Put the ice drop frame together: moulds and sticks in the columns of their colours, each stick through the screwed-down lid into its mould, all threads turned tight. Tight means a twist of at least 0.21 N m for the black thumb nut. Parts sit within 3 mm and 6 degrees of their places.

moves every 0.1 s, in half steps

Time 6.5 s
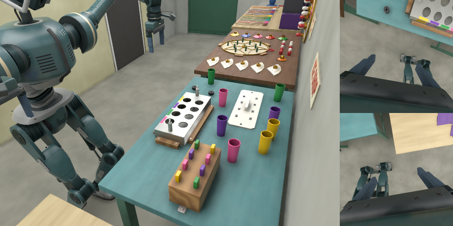C535 R385590374500600499461499408110e314549356 L479592529500600500461500408110e429529585

hold
hold
L499500504500498500500
L501498511500496500500
L501498517498494499500
L502500523498492499500e486508517
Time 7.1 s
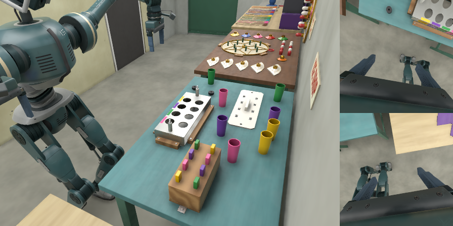C535 R385590374500600499461499408110e314549356 L480592532501600499464500407110e428531587

L501500530498492499500e483508517
L500500534498490499500e479514522
L497504537497488500500e479520524
L497506537494486500500e478524526
L497508537494486500500e477528527
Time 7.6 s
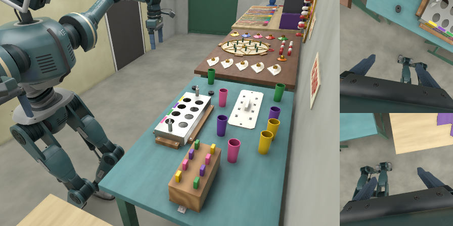C535 R385590374500600499461499408110e314549356 L479593542502600496475496403110e422535593

L495512537496486502500
L493516533495488503500
L494522526493490502500
L493524520493490502500e488550524
L491526513493492505500e493554520
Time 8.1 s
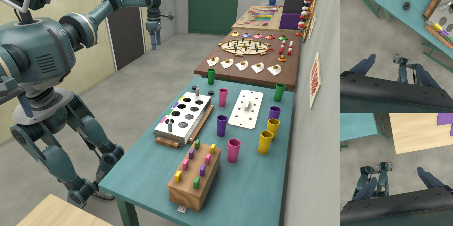C535 R385590374500600499461499408110e314549356 L477598550500599489486489402110e417547600

L493530505492494506500e502554513
L494530495492498506500e506550508
L496528486493500505500e512552505
L498528477495502503500e518552500
L499526470496506505500e525548495
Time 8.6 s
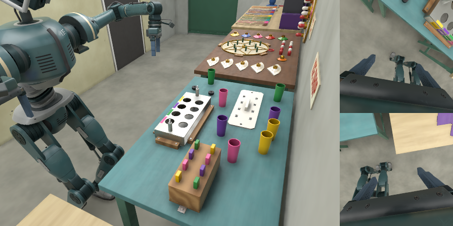C535 R385590374500600499461499408110e314549356 L476606546495598482487482402110e419561602

L500522466497508503500e532540490
L503516463499510502500e534536484
Re499500502 L504512459502510501500e537530481
L505508457503512500500e539524478
L506502456505514497500e545514475
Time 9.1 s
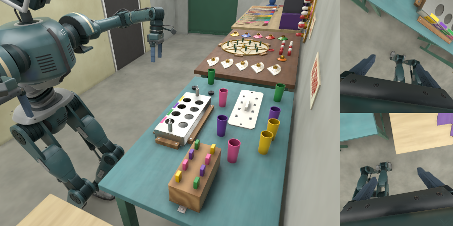C535 R385590374500600499461499408110e314549356 L477610536492598483478482404110e428570598

L507500458507514498500e540508474
L507496464507512495500e536502476
L506494468508510494500e534494476
L506490471508510494500e531492476
L506490474510510495500e529490478
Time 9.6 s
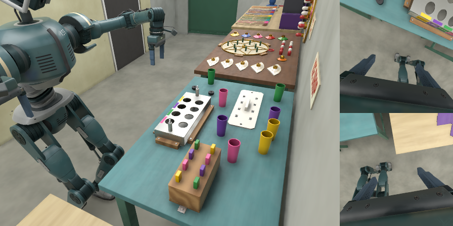C535 R385590374500600499461499408110e314549356 L479609526495600492467491406110e438570591

L507490480510508495500e525490480
L506490484508508494500e523488483
L503492487507506495500e516490487
L503492490505504497500e512492489
Re500502500 L504494493504502495500e508490491
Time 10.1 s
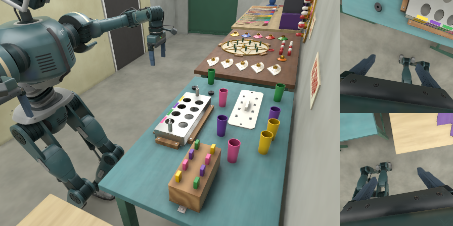C535 R385590374500600499461499408110e314549356 L480606522499600499461499408110e443567586

L502496494503502497500
hold
hold
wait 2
R501502498
R501504496501502498500
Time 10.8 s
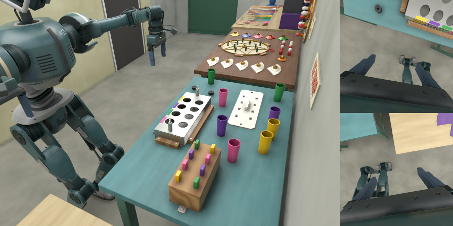C535 R385590374500600499461499408110e314549356 L480606522500600500461500408110e444567585

R502506491503504497500e494516498
R503508490505506497500e494518498
R505510488505506497500e498524496
R509514487507506495500e498526496
R512518486507508495500e500530494
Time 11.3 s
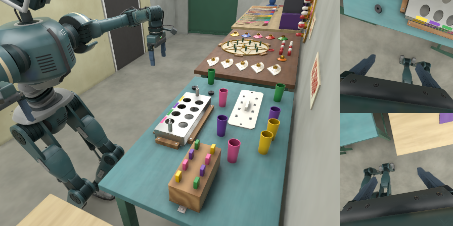C535 R387593371503600504456505410110e313555355 L480606522500600500461500408110e444567585

R514520486508506496500e508538491
R519522487508504496500e512540489
R522524490508504496500e518536489
R528524492507502498500e523538488
R531524495504500498500e527538486
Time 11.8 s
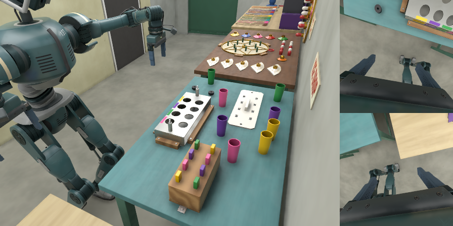C535 R392599367507599512452513413110e317566353 L480606522500600500461500408110e444566585

R534524497504498498500e536538486
R537522500e541528485
R540518500499496502500
R540516500496494502500e547506488
R537514500495494503500e540486490
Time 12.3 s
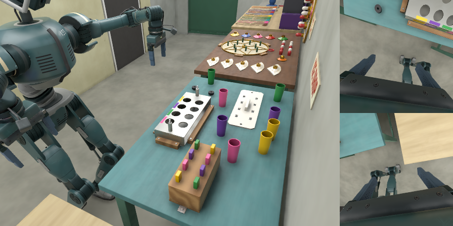C535 R403605367506599513455514412110e329573350 L480606522500600500461500408110e444567585

R534508497492494504500e539482491
R530508499492494504500e539490494
R528506498492494504500e536490494
R524502497489496504500e531486495
R520498496490496502500e527486496
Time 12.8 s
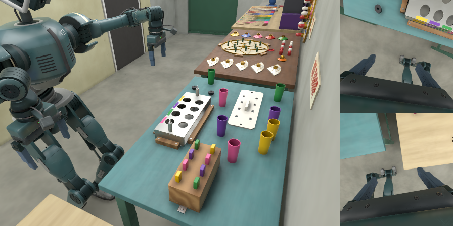C535 R411606366501600505459505409110e339569348 L480606522500600500461500408110e444567585

R515498495493498502500e520490498
R510500495493498502500e514490499 Le498498499
R505500497e510492501
Re504496501
hold
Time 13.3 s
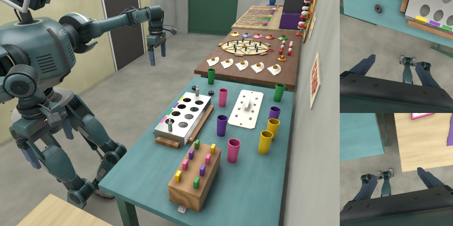C535 R413606366500600500461500408110e342567348 L480606522500600500461500408110e444566585

hold
hold
B502502500
B509506499
L502502501 B517511498
R504502501 B526517498
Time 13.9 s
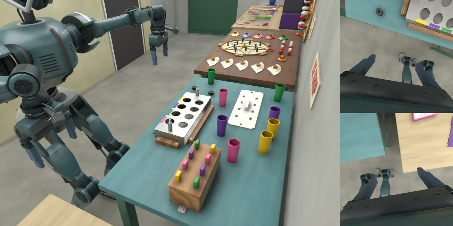C535 R417606366500600500460500408110e346567349 L484606522500600500460500408110e449566586

B534522497
B540526497
B545530496
B549533496
B552534495
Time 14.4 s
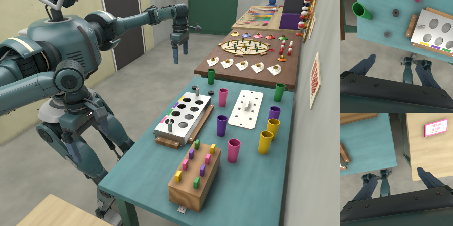C535 R442606370500600500459500409110e371567354 L512606525500600500459500409110e477566590

B553534495
B553535495
B551534496
B548532496
B544529496
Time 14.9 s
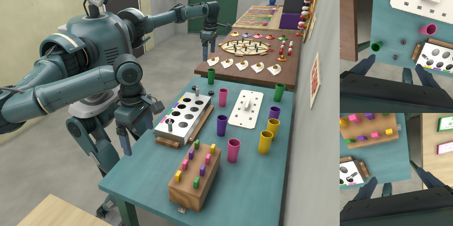C535 R474606375500600500458500409110e403567359 L546606529500600500458500409110e512566593

B538525497
B532521497
B524516498
B516511498
B508505499
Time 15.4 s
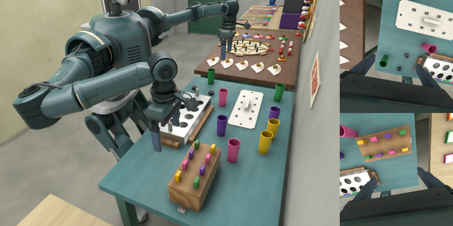C535 R492606377500600500457500410110e420567362 L566606530500600500457500410110e532566595

hold
hold
hold
hold
L497508485500500500460
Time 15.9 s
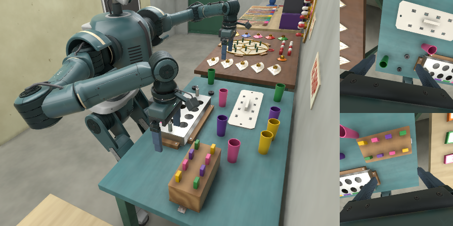C535 R492606377500600500457500410110e421567362 L566606530500600500457500410110e533566595

L492516467500500500460
L485526443500500500460
L483536425500500500460
L479542414500502500464
L477544412
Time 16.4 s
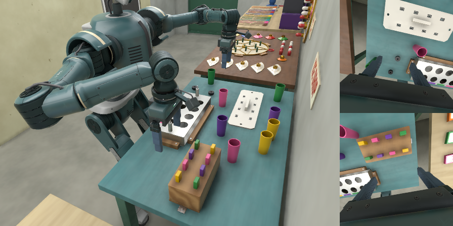C535 R492606377500600500457500410110e421567362 L562614513500600500456500410071e541569584

L479546414
L480548415e532512428
L483546425
L485542437
L491536464
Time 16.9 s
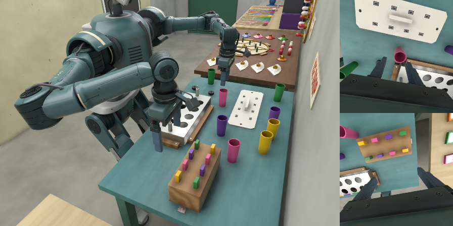C535 R492606377500600500457500410110e421567362 L557627492500600500456500410053e549573566

L498530487
L500516497
L498506499
hold
hold
